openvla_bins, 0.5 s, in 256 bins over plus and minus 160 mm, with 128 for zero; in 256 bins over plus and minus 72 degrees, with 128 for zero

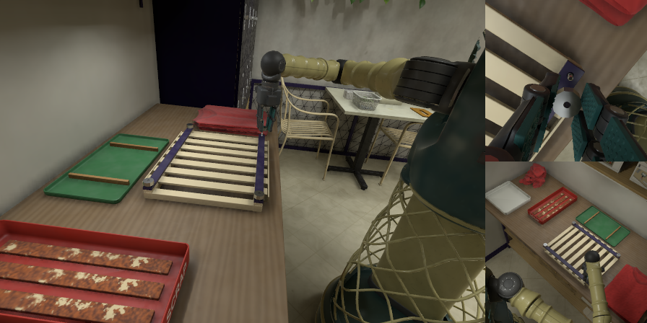R 88 -144 1015, -8 87 49, 97 -3 22, 25. Base. Camera 457, 8 -87 -49

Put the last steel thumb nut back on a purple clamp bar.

125 129 140 128 128 128 39 128 128 128
